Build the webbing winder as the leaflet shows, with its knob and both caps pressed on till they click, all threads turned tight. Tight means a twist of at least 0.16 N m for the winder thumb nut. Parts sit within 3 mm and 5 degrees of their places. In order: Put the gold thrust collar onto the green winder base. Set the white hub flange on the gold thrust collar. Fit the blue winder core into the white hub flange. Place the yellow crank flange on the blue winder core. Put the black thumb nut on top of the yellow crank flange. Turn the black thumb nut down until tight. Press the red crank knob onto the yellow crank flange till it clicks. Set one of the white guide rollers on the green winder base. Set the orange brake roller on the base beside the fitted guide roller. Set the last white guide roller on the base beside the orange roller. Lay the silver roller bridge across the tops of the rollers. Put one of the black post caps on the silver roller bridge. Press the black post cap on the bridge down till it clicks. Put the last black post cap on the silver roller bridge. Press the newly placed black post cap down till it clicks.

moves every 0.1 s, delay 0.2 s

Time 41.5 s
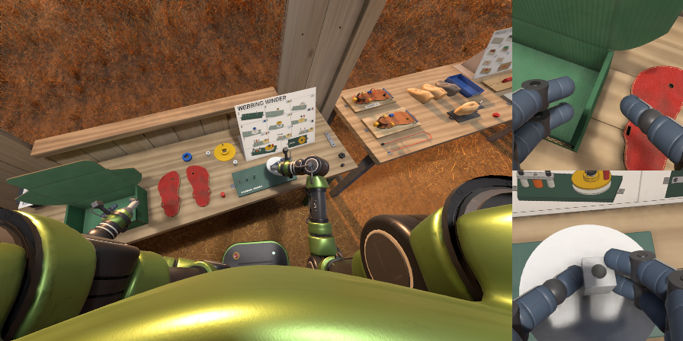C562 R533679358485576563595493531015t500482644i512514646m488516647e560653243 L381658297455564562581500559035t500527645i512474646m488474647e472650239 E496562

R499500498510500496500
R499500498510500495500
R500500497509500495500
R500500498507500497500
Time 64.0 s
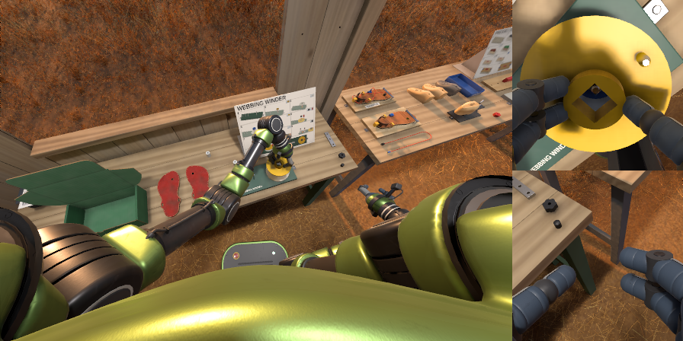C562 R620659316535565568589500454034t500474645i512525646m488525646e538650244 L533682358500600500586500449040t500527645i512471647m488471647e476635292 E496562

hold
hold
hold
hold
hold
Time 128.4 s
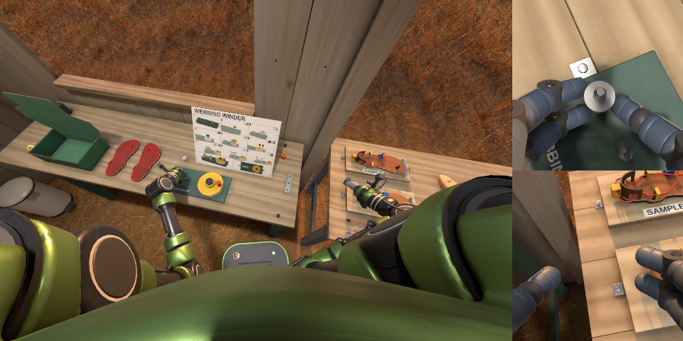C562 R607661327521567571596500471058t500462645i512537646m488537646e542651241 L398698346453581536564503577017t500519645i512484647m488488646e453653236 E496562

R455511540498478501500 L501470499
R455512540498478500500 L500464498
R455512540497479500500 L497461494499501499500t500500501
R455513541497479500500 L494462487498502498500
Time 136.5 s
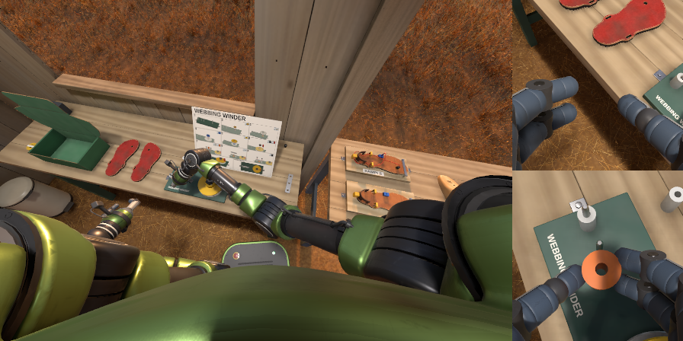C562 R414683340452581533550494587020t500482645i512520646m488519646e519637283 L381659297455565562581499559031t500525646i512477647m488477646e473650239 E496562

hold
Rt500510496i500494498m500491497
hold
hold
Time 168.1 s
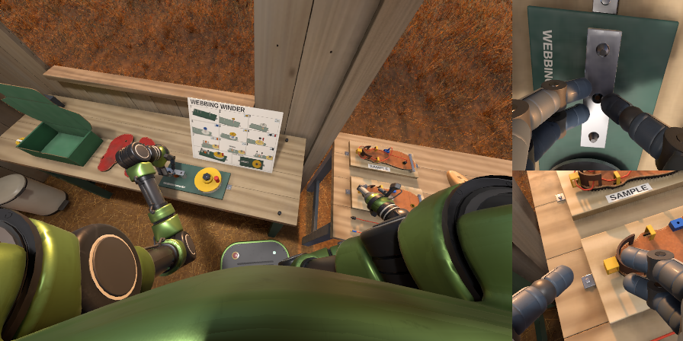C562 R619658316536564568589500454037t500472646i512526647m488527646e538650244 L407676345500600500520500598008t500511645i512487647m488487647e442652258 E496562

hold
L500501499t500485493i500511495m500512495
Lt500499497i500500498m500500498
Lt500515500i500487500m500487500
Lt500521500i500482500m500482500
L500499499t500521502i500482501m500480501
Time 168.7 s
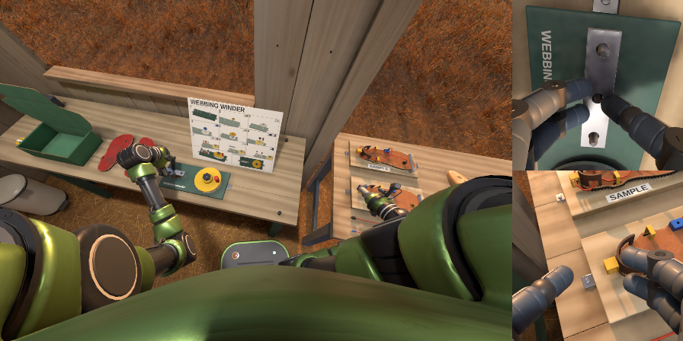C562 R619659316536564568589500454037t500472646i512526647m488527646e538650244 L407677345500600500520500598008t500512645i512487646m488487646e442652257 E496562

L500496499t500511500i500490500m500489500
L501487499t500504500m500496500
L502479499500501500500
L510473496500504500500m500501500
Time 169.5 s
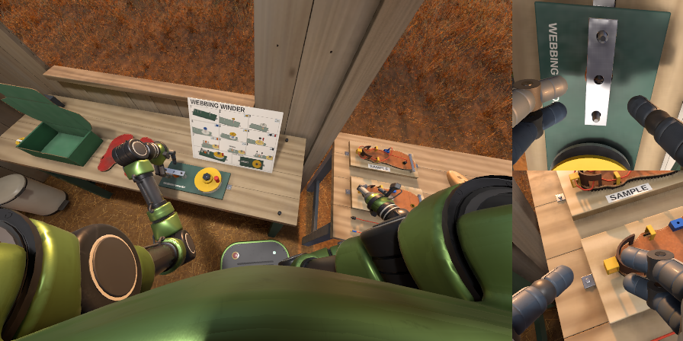C562 R619658316536564568589500454037t500472646i512526647m488527646e538650244 L409670344500600500524500597047t500532645i512469646m488469647e442651258 E496562

L551489480501522502500
L552492480501523502500
L553494479501523501500
L553496479501523501500
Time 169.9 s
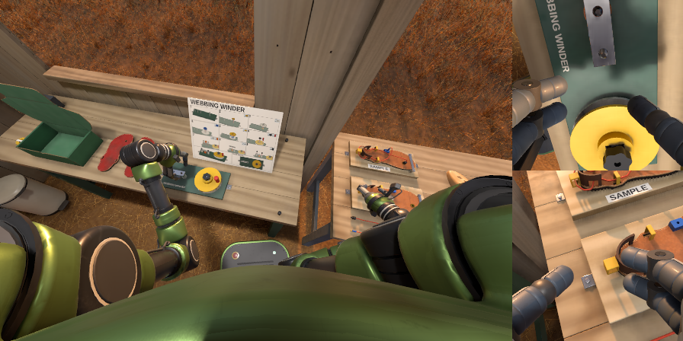C562 R619658316536564568589500454037t500472646i512526647m488527646e538650244 L425664339497600501546500589047t500532645i512469646m488469647e446652254 E496562

L553497479501523501500
L552498479501523501500
L552498479501523500500
L552499479502523500500
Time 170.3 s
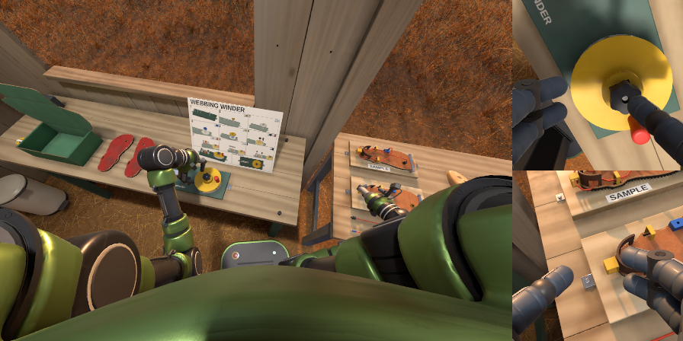C562 R619659316536564568589500454037t500472646i512526647m488527646e538650244 L443663332495600503568501573047t500532645i512469646m488469647e449653246 E496562

L553500479502523500500
L552500479502523500500
L552501479501523500500
L552502479502523500500
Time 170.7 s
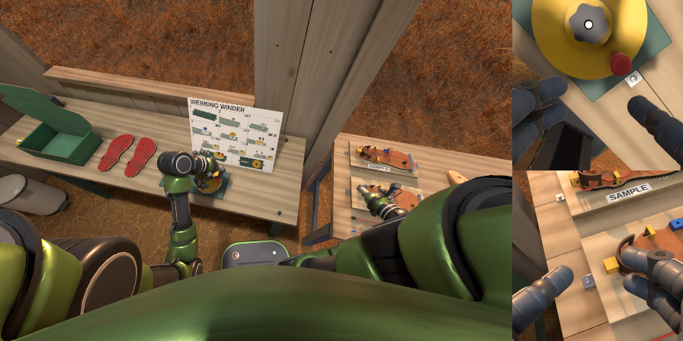C562 R619659316536564568589500454037t500472646i512526647m488527646e538650244 L461662326495600507586501552047t500532645i512469646m488469647e450653240 E496562

L552503479502523500500
L552503479502523499500
L552504479502523499500
L552505479502523499500
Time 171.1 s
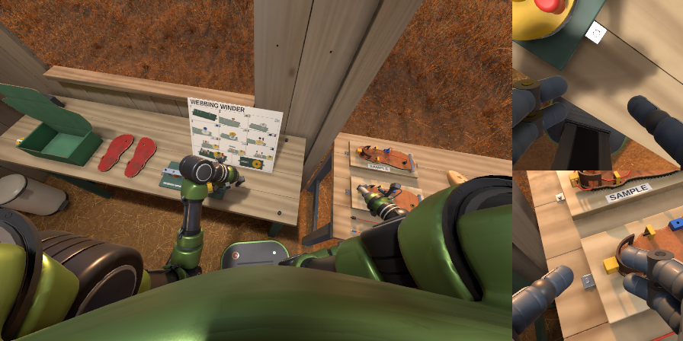C562 R619659316536564568589500454037t500472646i512526647m488527646e538650244 L480663319496599510597501526047t500532645i512469646m488469647e449653237 E496562

L553506479502523499500
L552507479501523499500
L552508480501523499500
L552510480502523499500
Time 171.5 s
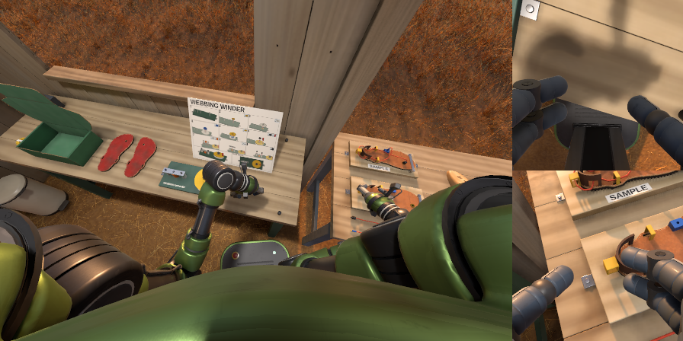C562 R619659316536564568589500454037t500472646i512526647m488527646e538650244 L498665312499599513600501499047t500532645i512469646m488469647e448653239 E496562

L552512480502522499500
L549514481502521498500
L544516482501519498500
L534519486501516498500
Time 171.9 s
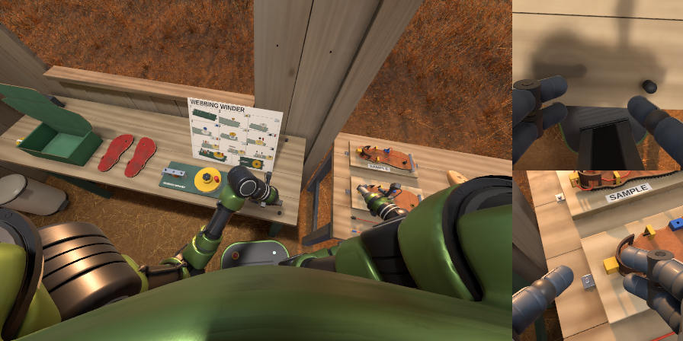C562 R619659316536564568589500454037t500472646i512526647m488527646e538650244 L516668306503599515596501472047t500532645i512469646m488469647e450653243 E496562

L524520490501511499500
L513515494500507499500
hold
hold
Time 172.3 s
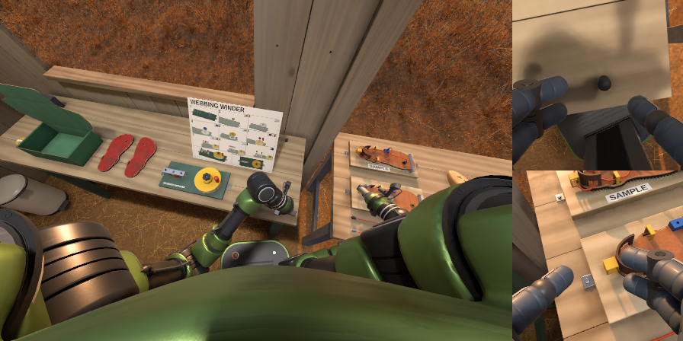C562 R619659316536564568589500454037t500472646i512526647m488527646e537650244 L530674301507599515588501453047t500532645i512469646m488469647e453653246 E496562

hold
hold
hold
L499505500498500502500t500496500i500504500m500505500
L499511500495500503500
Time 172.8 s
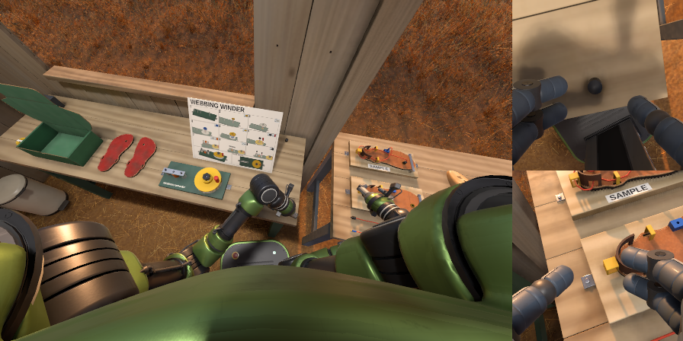C562 R619659316536564568589500454037t500472646i512526647m488527646e538650244 L531676300509599515587500450047t500532645i512469646m488469647e453653246 E496562

L500518500493500505500t500495500i500504500m500505500
L500522500492500505500t500496500i500504500m500505500
L500523500492500505500t500496500i500504500m500505500
L499522500493499504500t500496500i500504500m500505500
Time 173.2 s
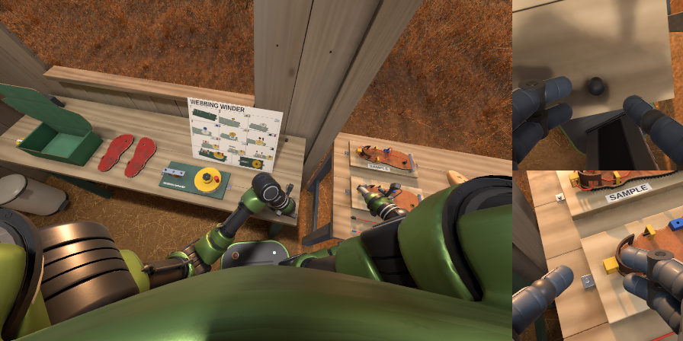C562 R619659316536564568589500454037t500472646i512526647m488527646e538650244 L531681300505599509587500450038t500528645i512472646m488473647e454653247 E496562

L500518500t500496500i500504500m500505500
L500514500497500501500t500496500i500504500m500505500
Lt500496500i500504500m500505500
L499503499t500496500i500504500m500505500
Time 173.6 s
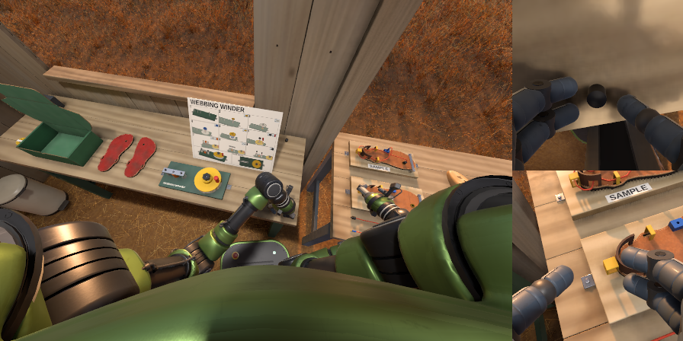C562 R619659316536564568589500454037t500472646i512526647m488527646e538650244 L531688300500600501587500451029t500524645i512477646m488479647e456653249 E496562

Lt500496500i500504500m500505500
L499500499t500496500i500504500m500505500
Lt500496500i500504500m500505500
Lt500496500i500504500m500505500
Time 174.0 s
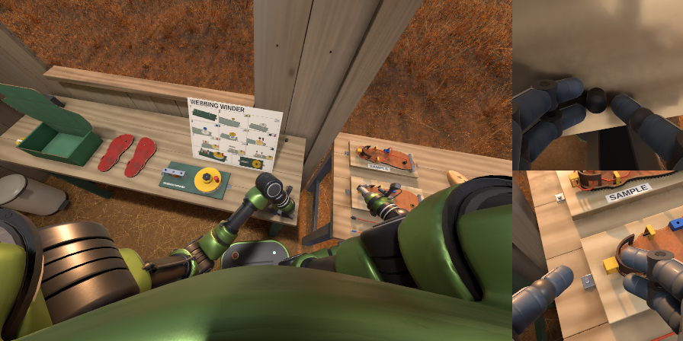C562 R619659316536564568589500454037t500472646i512526647m488527646e538650244 L531689300500600500587500451019t500519645i512481646m488485647e456653249 E496562

Lt500496500i500504500m500505500
Lt500496500i500504500m500505500
Lt500506500i500495500m500491500
Lt500517500i500486500m500479499
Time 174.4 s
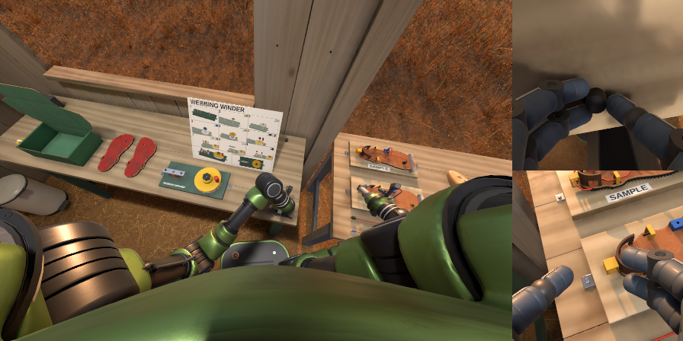C562 R619659316536564568589500454037t500472646i512526647m488527646e538650244 L531689300500600500587500451010t500515645i512486646m488489647e456653249 E496562

Lt500522499i500483500m500474498
Lt500514500m500484500
Lt500505500m500494500
hold
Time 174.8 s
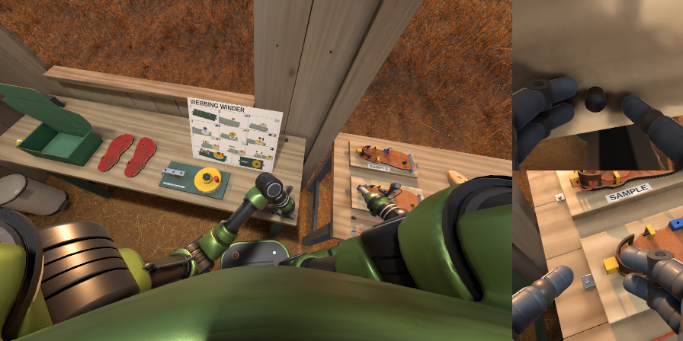C562 R619659316536564568589500454037t500472646i512526647m488527646e538650244 L531689300500600500587500451042t500531645i512474646m488471646e456653249 E496562

L499497499501500500500
L499490499503500499500t500499500m500501500
L499482498506500497500
L500475498508500495500
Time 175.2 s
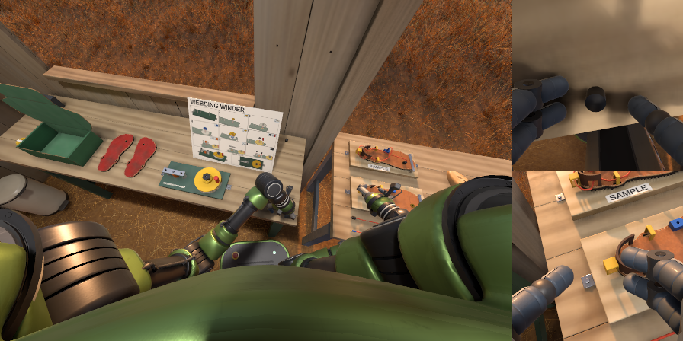C562 R619659316536564568589500454037t500472646i512526647m488527646e538650244 L531689300500600501587500451047t500533645i512469646m488468646e456653249 E496562

L500473498509500494500
L500474498508500495500
L499478498507500496500
L499485499
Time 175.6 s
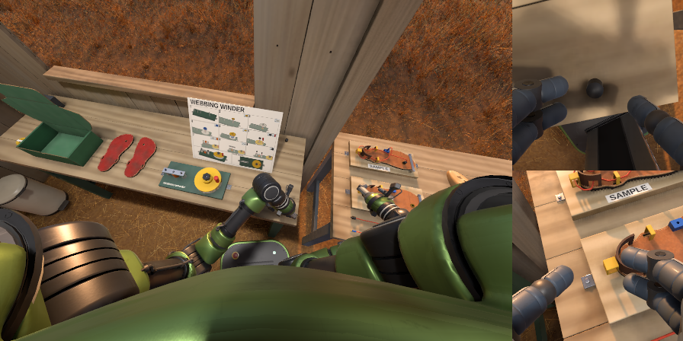C562 R619659316536564568589500454037t500472646i512526647m488527646e538650244 L531681300506599510587500451046t500532645i512469646m488469646e454653247 E496562

L499493499
hold
hold
hold
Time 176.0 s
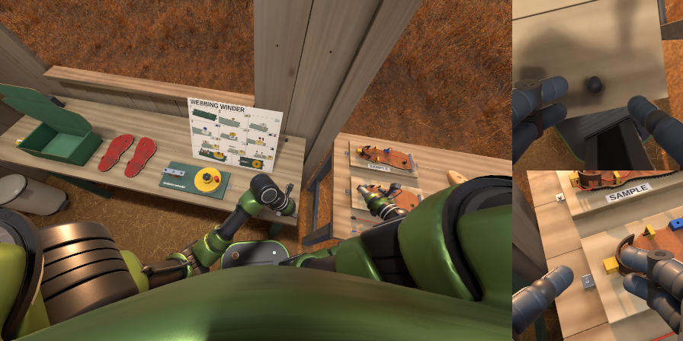C562 R619659316536564568589500454037t500472646i512526647m488527646e538650244 L531676300508599515587500451046t500532645i512469646m488469646e453653246 E496562

hold
hold
L500500500
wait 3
L499505499498500501500t500495500i500505500m500505500
L499511500495500503500
L499518500493500504500t500495500
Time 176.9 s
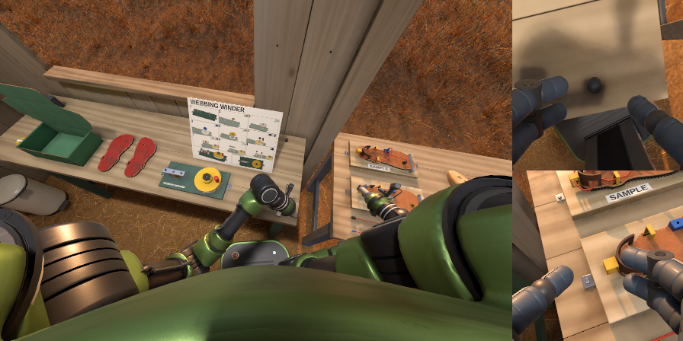C562 R619659316536564568589500454037t500472646i512526647m488527646e538650244 L531677300508599515587500451046t500532645i512469646m488469646e453653246 E496562

L500522501492500504500t500495500i500504500m500505500
L500523501492500504500t500495500i500504500m500505500
L500522501493500504500t500495500i500504500
L500518500t500495500i500504500m500505500
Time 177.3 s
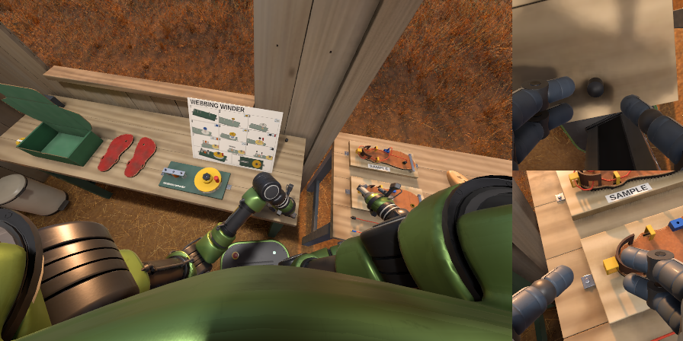C562 R619659316536564568589500454037t500472646i512526647m488527646e538650244 L531683301504600506587500451034t500526645i512475646m488474646e455653248 E496562

L500513499497500502500t500495500i500504500m500505500
L499508499t500495500i500504500
Lt500495500i500504500m500505500
Lt500495500i500504500m500505500
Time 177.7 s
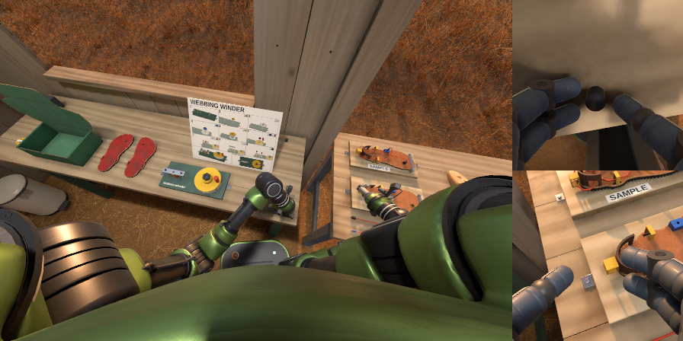C562 R619659316536564568589500454037t500472646i512526647m488527646e538650244 L531689301500600500587500451024t500520645i512479646m488480646e456653249 E496562

Lt500495500i500504500
Lt500495500i500504500m500505500
Lt500495500i500504500m500505500
Lt500495500i500504500
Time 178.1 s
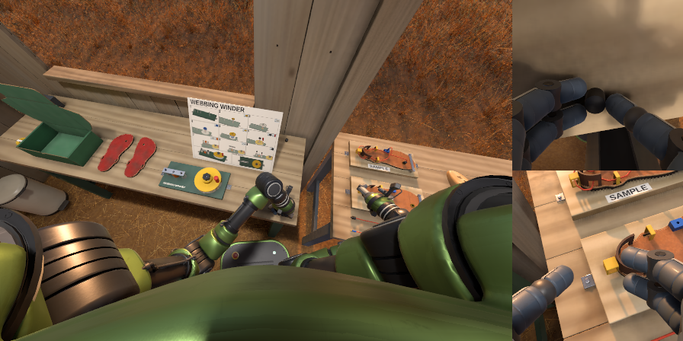C562 R619659316536564568589500454037t500472646i512526647m488527646e538650244 L531690301500600500587500451013t500514645i512484646m488485646e456653249 E496562

L499498499t500499500i500504500m500505500
L499490499t500498499i500501499m500501499
L498481500t500495497i500503498m500504498
L490474503500497500500t500491496i500504498m500505498
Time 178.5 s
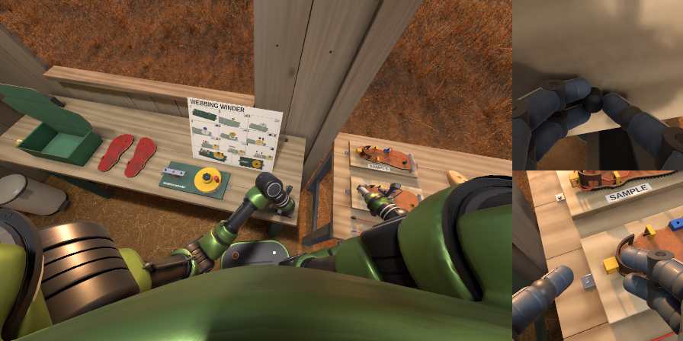C562 R619659316536564568589500454037t500472646i512526647m488527646e538650244 L531689301500600500587500451008t500512646i512486647m488488647e456653249 E496562

L479472507500494500500t500491496i500506498m500506498
L465473512501489500500
L454476516501486500500m500506497
L445479519501484500500t500494498
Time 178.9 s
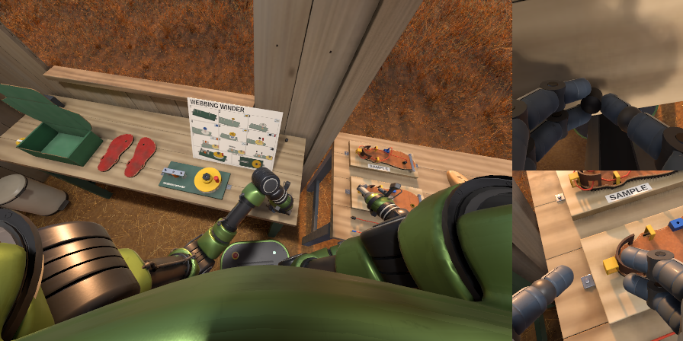C562 R619659316536564568589500454037t500472646i512526647m488527646e537650244 L527681302500600500589500454005t500510645i512486646m488488647e456653250 E496562

L441482520500483501500
L439484521501482501500
L439486521501481501500
L439488522501481501500
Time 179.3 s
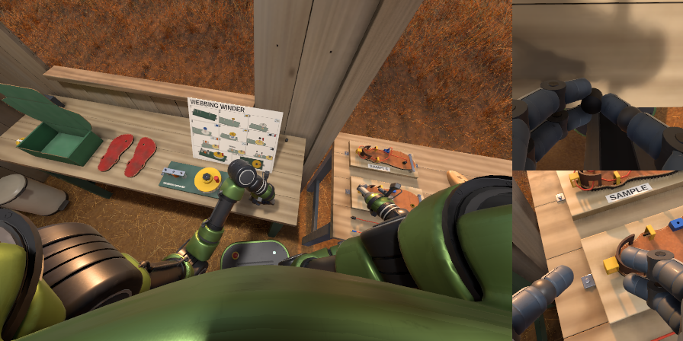C562 R619659316536564568589500454037t500472646i512526647m488527646e538650244 L508674309501600501596500472005t500510645i512487646m488489646e452653246 E496562

L439489522500481501500
L438490522500482501500
L438491522501481502500
L438492522501481502500
